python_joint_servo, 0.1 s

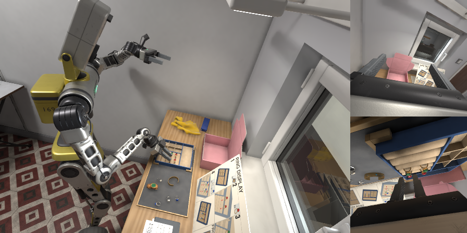R joints 11 9 -42 101 -31 -81 64, 475 -119 63, 71 -29 -65, 38 93 0, 22. L joints 63 64 -31 138 52 -53 -127, 449 149 531, 85 -52 -7, -51 -85 14, 110. Torso joints 467. Base. Camera 253 -822 903, 24 77 -60, 97 -21 12
right.servo_j([0.183, 0.149, -0.727, 1.767, -0.545, -1.414, 1.119])
right.gripper.move(0.022)
left.servo_j([1.099, 1.113, -0.547, 2.406, 0.916, -0.923, -2.214])
left.gripper.move(0.110)
torso.move(0.467)
base.move(0.000, 0.000, 0.000)

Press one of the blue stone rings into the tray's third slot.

right.servo_j([0.158, 0.220, -0.702, 1.881, -0.487, -1.428, 1.061])
left.servo_j([1.098, 1.113, -0.548, 2.407, 0.914, -0.924, -2.213])
